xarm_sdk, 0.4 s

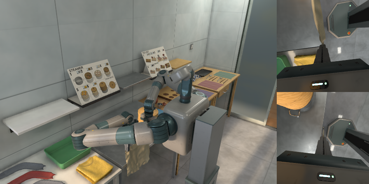R 386 -102 138, 0 0 -100, -100 0 0, 2. L 385 142 137, 0 0 -100, -100 0 0, 2. Base. Camera -455 1052 1126, 58 -71 -40, -77 -64 1
right.set_servo_cartesian([386.0, -102.1, 137.9, 179.7, -0.2, -90.1])
right.set_gripper_position(15)
left.set_servo_cartesian([385.3, 142.4, 137.4, 179.7, -0.2, -90.0])
left.set_gripper_position(15)
base.move(0.0, 0.0, 0.0)

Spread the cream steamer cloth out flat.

right.set_servo_cartesian([434.9, -103.1, 110.0, 179.8, -0.1, -90.1])
right.set_gripper_position(26)
left.set_servo_cartesian([434.7, 141.9, 110.0, 179.8, -0.2, -90.0])
left.set_gripper_position(32)
base.move(0.0, 0.2, 0.0)
